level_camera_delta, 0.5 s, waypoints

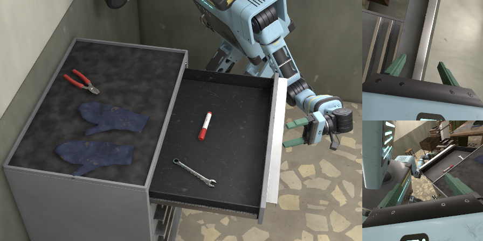R -182 989 1763, 80 29 -53, -59 18 -79, 110. L 353 1313 1228, -95 1 -33, -1 -100 -1, 82. Camera 1382, 0 71 70, 100 1 0

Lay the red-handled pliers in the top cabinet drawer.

R500500500 L532409536508485466500
